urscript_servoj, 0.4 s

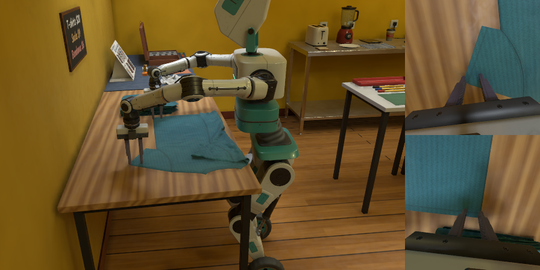R joints 84 41 -92 71 -92 83 -67, 563 -294 15, 0 0 -100, 99 13 0, 35. L joints 100 25 -124 60 -67 69 -54, 595 243 14, 1 0 -100, -99 -14 -1, 39. Torso joints 330. Base. Camera 293 1577 734, 0 -91 -41, -100 0 -2
servoj([1.4745, 0.7129, -1.6128, 1.2447, -1.6066, 1.4448, -1.1673]) # right
rq_move(185) # right
servoj([1.7383, 0.4394, -2.1687, 1.0500, -1.1612, 1.2056, -0.9461]) # left
rq_move(177) # left
set_torso([0.330])
set_base([0.000, 0.000, 0.0000])

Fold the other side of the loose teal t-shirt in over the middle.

servoj([1.4706, 0.7269, -1.6154, 1.2702, -1.6102, 1.4398, -1.1547]) # right
rq_move(213) # right
servoj([1.7377, 0.4439, -2.1727, 1.0685, -1.1639, 1.2027, -0.9344]) # left
rq_move(209) # left
